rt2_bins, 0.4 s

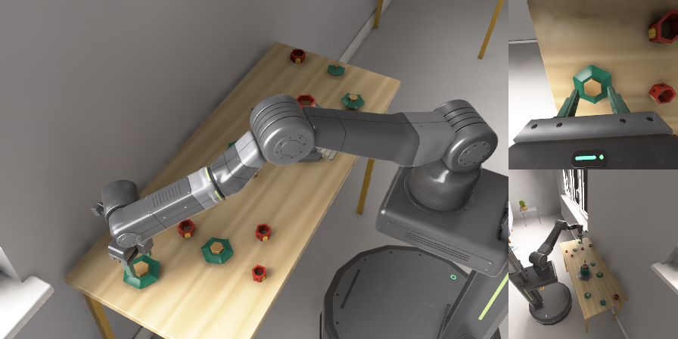R 627 467 751, 0 0 -100, 2 -100 0, 54. Base. Camera 59 966 1852, 31 -60 -74, -89 -47 0

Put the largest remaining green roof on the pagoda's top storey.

0 128 128 114 128 128 128 131 128 128 128
